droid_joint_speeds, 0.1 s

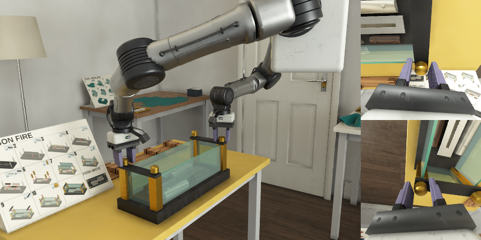R joints 14 54 -59 127 38 -85 154, 277 -240 978, 0 0 -100, 100 -1 0, 37. L joints 73 17 -111 71 81 -61 -154, 556 87 978, 0 0 -100, 55 83 0, 37. Torso joints 577. Base. Camera 74 1080 1369, 27 -94 -23, -96 -27 -3

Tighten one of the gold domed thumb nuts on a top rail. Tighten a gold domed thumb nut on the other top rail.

[0.38, 0.12, -0.47, 0.01, 0.08, 0.16, -1.95, 0.60, -0.04, 0.01, 0.09, 0.00, -0.05, -0.06, 2.16, 0.60, -0.003, 0.000, 0.000, 0.00]
